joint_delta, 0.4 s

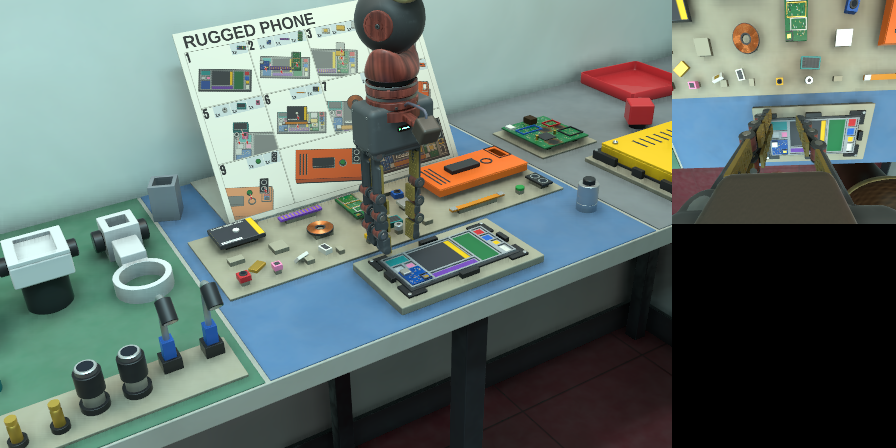R joints -47 32 30 91 1 28 39, 418 416 51, -1 0 -100, 12 -99 0, 39. Torso joints 254. Camera -375 778 545, 83 -29 -48, -36 -93 -6

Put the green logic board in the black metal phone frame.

R561570461402494564445500
